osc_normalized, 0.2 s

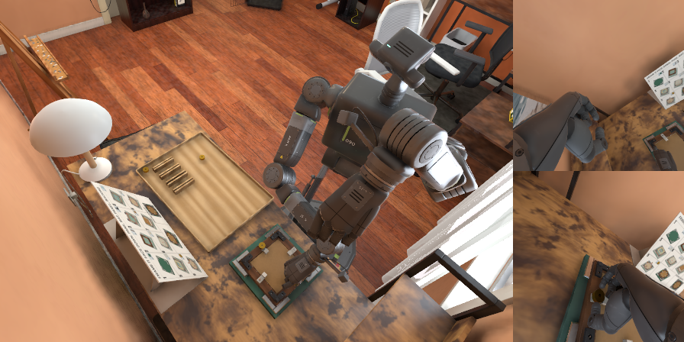R 498 41 54, 1 1 -100, 90 -45 0, 16, tips 16 25 107, 17 69 108, 7 43 70, -10 41 61, -22 40 55. L 581 36 621, 0 0 -100, -97 25 0, 6, tips 17 -32 106, 18 -62 108, 6 -43 74, -10 -41 66, -22 -39 59. Base. Camera 893 35 1145, -53 -27 -81, -56 82 8

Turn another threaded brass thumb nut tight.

[0.008, 0.003, 0.001, -0.001, 0.002, 0.504, 0.65, 0.000, 0.000, 0.000, 0.000, 0.000, 0.000, 0.000, 0.004, 0.011, 0.000, -0.002, 0.007, 0.005, -0.013, 0.014, -0.001, 0.005, 0.001, 0.000, 0.000, 0.000, 0.88, 0.000, 0.000, 0.000, 0.000, 0.000, 0.000, 0.000, 0.000, 0.000, 0.000, 0.000, 0.000, 0.000, 0.000, 0.000, 0.000, 0.000, 0.000]
